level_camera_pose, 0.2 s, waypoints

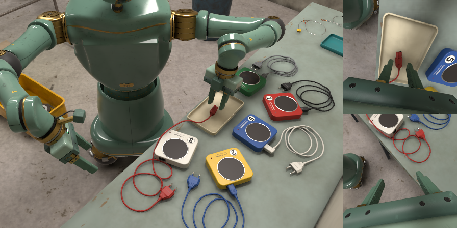R -200 701 485, 51 86 6, 36 -15 -92, 80. L 170 751 743, -9 99 -11, 77 0 -64, 34. Camera 798, 2 74 68, 100 -3 0
R450675371551586506536485408080 L543688436491599489577500436034

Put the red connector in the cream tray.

L543679436491599489577500436034
